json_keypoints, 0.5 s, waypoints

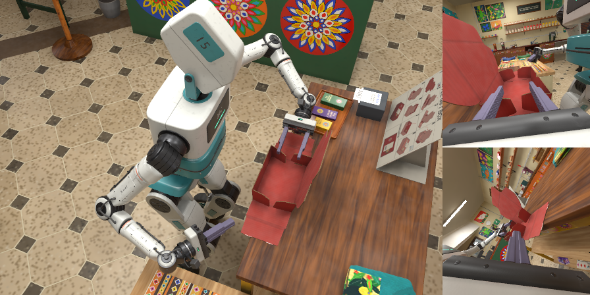R 287 -258 909, 55 84 -3, 26 -20 -94, 0. L 396 106 922, -1 -98 -19, -100 1 -2, 71. Base. Camera 544 -918 2233, -25 57 -78, 93 37 -2
{"right": {"points": [220.9, -358.6, 912.7, 284.0, -256.3, 918.9, 289.3, -260.3, 900.0]}, "left": {"points": [396.5, 224.2, 944.1, 350.3, 106.8, 920.8, 441.5, 106.0, 922.3]}, "base": [0.0, 0.0, 0.000]}

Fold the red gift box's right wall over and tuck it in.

{"right": {"points": [208.3, -337.6, 820.1, 293.9, -253.5, 829.7, 293.8, -253.6, 809.7]}, "left": {"points": [396.8, 226.4, 935.7, 349.9, 109.4, 910.7, 442.2, 108.7, 911.3]}}
